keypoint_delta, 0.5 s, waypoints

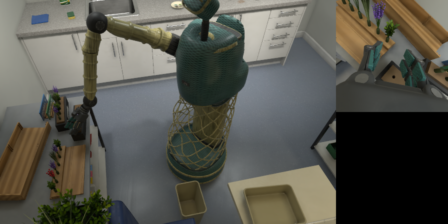R -642 1330 1052, -59 65 -47, -63 -1 78, 57. Base. Camera 1463, -1 74 67, 100 2 0

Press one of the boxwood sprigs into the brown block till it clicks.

R529524384424495570497497594 B500500500
